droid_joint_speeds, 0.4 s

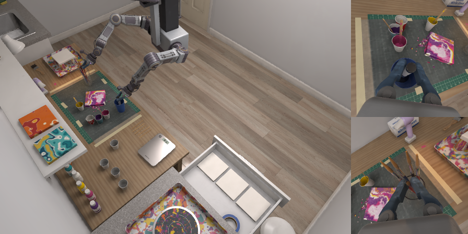R joints 110 25 36 74 27 18 155, 621 -282 188, 77 -16 -61, -21 -98 0, 5. L joints 115 11 21 101 3 34 153, 520 123 135, 76 -22 -61, -28 -96 0, 14. Torso joints 555. Base. Camera 832 1390 1529, -33 -51 -80, -84 54 0

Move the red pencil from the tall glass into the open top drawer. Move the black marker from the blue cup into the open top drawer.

[0.40, 0.05, 0.10, 0.09, 0.31, -0.25, -0.03, 1.00, 0.36, 0.08, 0.09, 0.19, 0.19, -0.18, 0.09, 1.00, 0.000, 0.000, 0.000, 0.000]
